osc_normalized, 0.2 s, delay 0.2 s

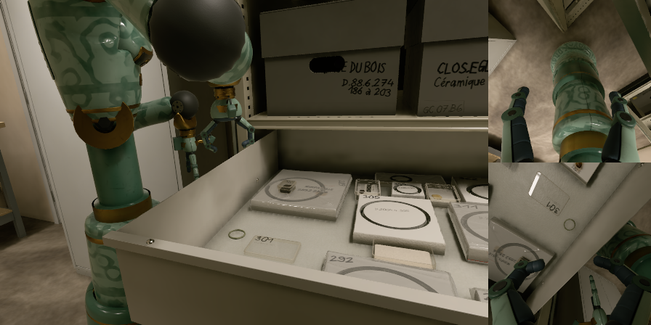R 210 -149 180, 0 1 -100, -100 10 0, 47, tips 0 -30 84, 0 28 86. L 170 48 82, 0 0 -100, 0 -100 0, 83, tips 0 50 96, 0 -49 97. Camera 41 -682 323, 33 90 -29, 93 -36 -7

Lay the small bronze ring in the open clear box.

[0.000, -0.001, -0.007, 0.000, 0.000, 0.000, -0.12, 0.000, 0.000, 0.000, 0.000, 0.000, 0.000, 0.003, -0.003, -0.021, 0.000, 0.000, 0.000, -1.00, 0.000, 0.000, 0.000, 0.000, 0.000, 0.000]
